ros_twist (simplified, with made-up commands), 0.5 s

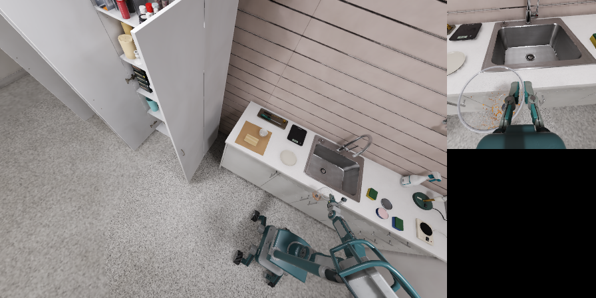R 491 -16 584, 90 -4 -44, -4 -100 0, 7. Base. Camera -161 745 1721, 44 12 -89, 48 -87 12

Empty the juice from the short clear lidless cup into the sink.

twist: {linear: {x: 0.000, y: -0.001, z: 0.000}, angular: {x: 0.00, y: 0.00, z: 0.00}}
gripper: {position: 0.000}
cmd_vel: {linear: {x: 0.052, y: -0.122}, angular: {z: 0.000}}
